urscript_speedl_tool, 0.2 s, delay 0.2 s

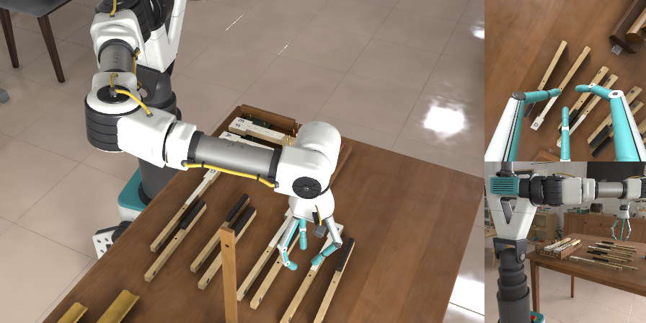R 115 942 780, 0 100 1, -91 -1 43, 41, tips 0 -18 200, 27 15 200, -27 16 199. Base. Camera 1764, -1 66 75, 100 2 0

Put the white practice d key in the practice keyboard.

speedl(in_tool([0.001, 0.000, 0.028, 0.00, 0.00, 0.00]), a=5)
rq_move(196)
set_thumb([0.000, 0.000, 0.000])
set_index([0.000, 0.000, 0.000])
set_middle([0.000, 0.000, 0.000])
set_base([0.000, 0.000, 0.00])
